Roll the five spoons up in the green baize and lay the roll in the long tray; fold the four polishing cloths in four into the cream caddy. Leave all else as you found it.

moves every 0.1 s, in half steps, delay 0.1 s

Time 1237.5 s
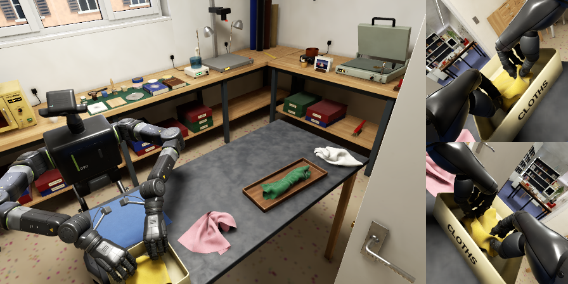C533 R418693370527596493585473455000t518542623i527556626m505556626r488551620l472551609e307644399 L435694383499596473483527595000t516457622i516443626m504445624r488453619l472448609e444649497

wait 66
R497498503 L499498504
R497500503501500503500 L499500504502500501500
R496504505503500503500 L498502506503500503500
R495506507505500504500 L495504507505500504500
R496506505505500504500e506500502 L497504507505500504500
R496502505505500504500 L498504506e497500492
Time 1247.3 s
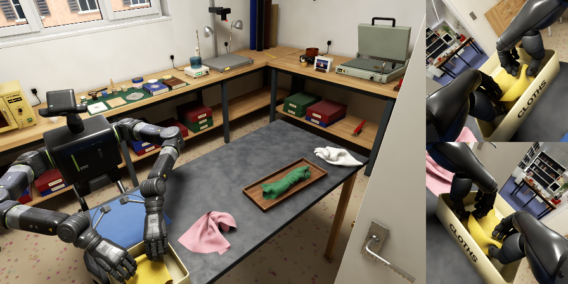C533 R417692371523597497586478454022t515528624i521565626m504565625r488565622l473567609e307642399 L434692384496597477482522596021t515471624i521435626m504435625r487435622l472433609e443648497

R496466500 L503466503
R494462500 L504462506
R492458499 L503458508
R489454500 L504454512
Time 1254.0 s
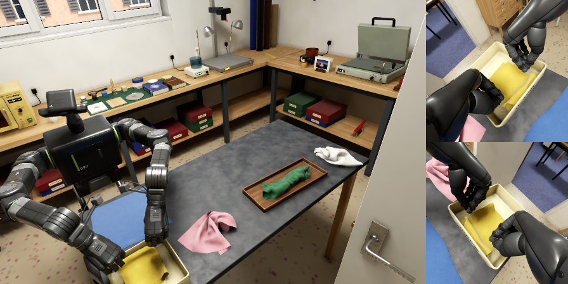C533 R411679373501596528587513453000t514547622i523550625m504549625r488551621l472553609e319639404 L433679389473596509481486597000t513452622i521450625m504448625r487450622l472448609e433642486

R475448503485500488500t501497500i499499500m500500501 L505450526483500489500t502497498i500505498m500502499
R482462502488500491500t500497500 L504462518488500493500t501504500i499500500m500499500
R487476500493500495500 L504474512493500495500
R493488502497500497500 L502486507
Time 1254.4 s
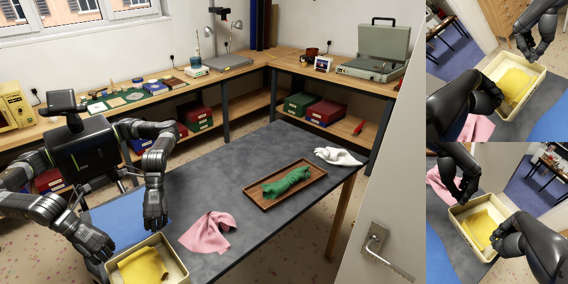C533 R406670373508598518588501452000t514543622i522551626m503550625r488551621l472553609e307634401 L435670394481598497481499598000t513454622i523450625m504448625r487449622l472447610e441638496

R497494501 Li500501500
Rm500500499
Lm500501500
hold
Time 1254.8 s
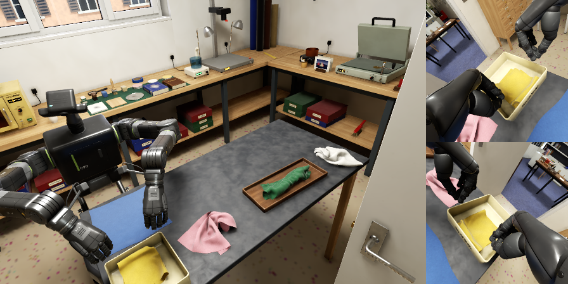C533 R406668373510598516588499452000t514542623i522551626m503550625r488551621l472553609e306633401 L435668394482598496481500598000t513456622i522449626m504447625r487449622l472447610e441637497

Rt501501500
hold
L500498500i500502500
Lm500501500
hold
Li499501500
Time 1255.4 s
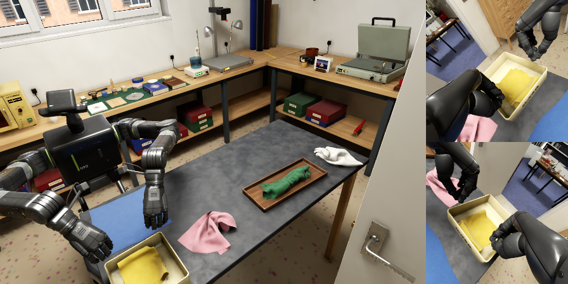C533 R406668373510598516588499452000t514542623i522551626m503550625r488551621l472553609e306633401 L435668394481598497481500598000t513457622i522449626m503448625r487449622l472447610e441637497

hold
Lt501499500
R500500500t501501500 L497502501
R504506500 L499506497498500499500
R511518500 L497518490
R518530498498500499500 L496530483498500499500t501498500i500502499
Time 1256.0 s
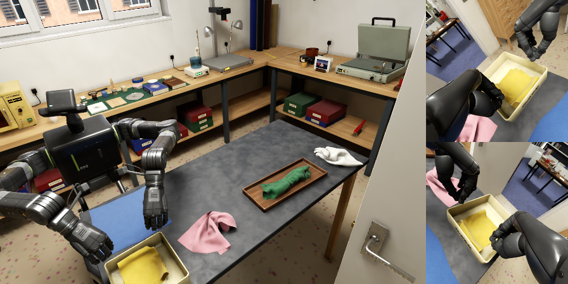C533 R407670372510598516588499452000t514543623i522551626m503550625r488551621l472553609e307634401 L435670393482598496481501598000t513457622i522449626m503448625r487449622l472447610e441638496

R525540497496500499500i499498499 L495542474498500499500
R529548496 L494550470497500497500
R531554497497500497500e531526503 L497552469e484526475
R529554498 L495552473497500497500e485524473
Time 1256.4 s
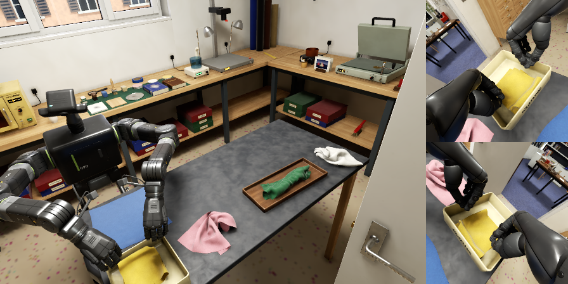C533 R412678371510598515588498452000t514543623i522551625m503550625r488551621l472553609e310638401 L435678388483598495481502598000t513456622i523449626m503448626r487449622l472447610e439642493

R522550498 L495548479e487524478
R515544499498500499500 L495544485
R510542502 L499542491
R504538501 L499540497
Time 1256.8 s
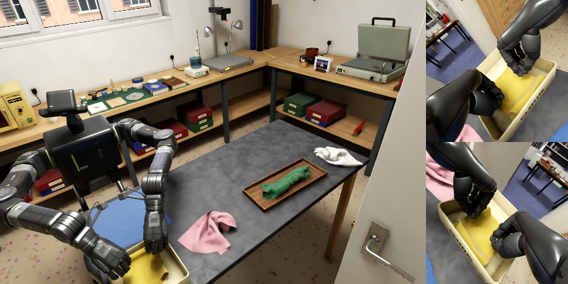C533 R416688370511598514588497452000t514543623i522551625m503550625r488551621l472553609e315643402 L434688383484598494481503598000t513456622i523449626m503448626r487449622l472447610e437646489

R500536500 L498536499
R500532500 L499532502
R500524500 L499524502
R499516502 L499516502i499504499r500504500l500502500
